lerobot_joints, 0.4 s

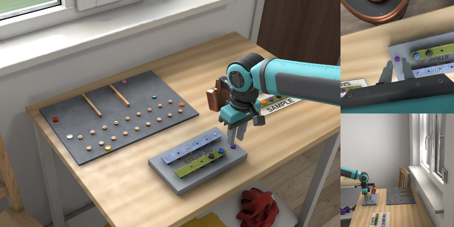R joints 11 -16 128 0 68 6, 460 -77 61, 0 0 -100, 30 95 0, 26. Base. Camera 91 809 923, 43 -64 -64, -81 -59 4
{"j1.pos": 11.0, "j2.pos": -16.2, "j3.pos": 127.6, "j4.pos": 0.1, "j5.pos": 68.4, "j6.pos": 6.4, "grip.pos": 23, "forward.pos": 0.0, "left.pos": 0.0, "turn_left.pos": 0.0}

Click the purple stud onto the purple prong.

{"j1.pos": 11.2, "j2.pos": -15.8, "j3.pos": 128.1, "j4.pos": 0.1, "j5.pos": 67.5, "j6.pos": 6.3, "grip.pos": 23, "forward.pos": -0.2, "left.pos": -0.1, "turn_left.pos": 0.0}
